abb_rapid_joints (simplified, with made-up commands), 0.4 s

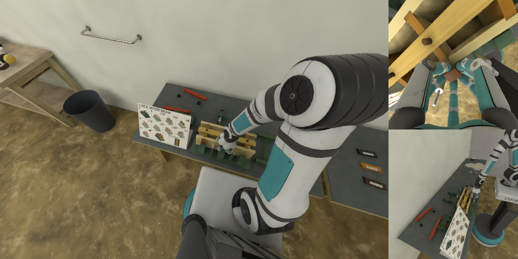R joints -23 19 144 -17 10 -139, 377 118 182, 13 -1 -99, -99 3 -13, 25, tips 0 -22 145, 23 -7 146, 11 17 144, -11 17 145, -22 -7 146. Torso joints 820. Base. Camera 6 207 949, 48 14 -86, 29 -96 0
MoveAbsJ [-22.5,19.0,144.1,-17.4,10.4,-138.8], v10, fine, tool0;
g_MoveTo 25.4;
Set_thumb [0.0,-21.6,145.3];
Set_index [23.0,-7.4,146.1];
Set_middle [11.4,17.0,144.3];
Set_ring [-11.0,16.8,145.2];
Set_little [-22.3,-7.1,145.8];
Set_torso [819.7];
Set_base [0.0,0.0,0.0];

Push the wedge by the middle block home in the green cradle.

MoveAbsJ [-22.2,17.7,144.0,-13.3,12.2,-143.2], v50, fine, tool0;
g_MoveTo 38.3;
Set_thumb [0.0,-27.5,146.1];
Set_index [25.8,-8.7,146.9];
Set_middle [15.5,21.8,145.8];
Set_ring [-16.0,22.4,146.2];
Set_little [-26.5,-8.8,145.8];
